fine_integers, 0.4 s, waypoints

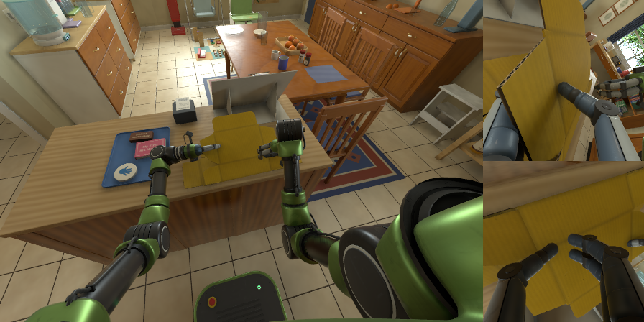R 574 -240 907, 39 41 -82, -1 90 44, 13, tips 0 -16 146, 12 14 147, -12 14 147. L 667 -53 916, 28 -92 -29, -62 -40 67, 0, tips 0 1 142, 12 -17 146, -12 -12 144. Base. Head -14 52. Camera 105 -18 1525, 59 -15 -79, -25 -97 0
57368,-24003,90706,1065,26768,6300,1265,0,-1557,14552,1151,1417,14656,-1151,1418,14656,66662,-5304,91550,18772,-4751,7392,0,0,57,14225,1151,-1681,14631,-1152,-1162,14407,0,0,0,-2491,9116

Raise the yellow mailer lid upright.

58685,-22097,85837,1170,26917,6489,1282,0,-1621,14598,1151,1361,14704,-1151,1361,14704,66969,-5330,90496,19183,-4293,6869,0,0,-1686,13188,1151,335,13735,-1151,-128,13967,-7,-3,0,-2504,9139
